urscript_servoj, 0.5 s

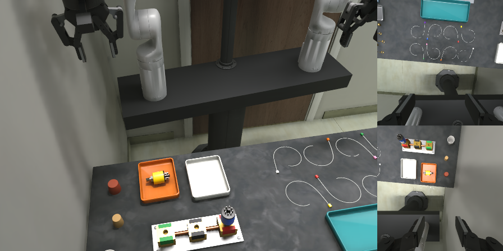R joints -7 4 19 87 -1 90 -154, 373 -469 357, 0 0 -100, 0 -100 0, 56. L joints 23 15 -3 79 0 85 154, 440 144 320, 0 -1 -100, 0 -100 1, 85. Camera 974 -413 691, -69 16 -71, 25 97 -2
servoj([-0.1148, 0.0612, 0.3332, 1.5100, -0.0205, 1.5747, -2.6940]) # right
rq_move(87) # right
servoj([0.4090, 0.2611, -0.0509, 1.3835, 0.0068, 1.4913, 2.6866]) # left
rq_move(0) # left

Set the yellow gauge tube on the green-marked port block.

servoj([-0.1140, 0.0603, 0.3325, 1.5106, -0.0193, 1.5739, -2.6954]) # right
servoj([0.3983, 0.2570, -0.0470, 1.3882, 0.0113, 1.4954, 2.6972]) # left
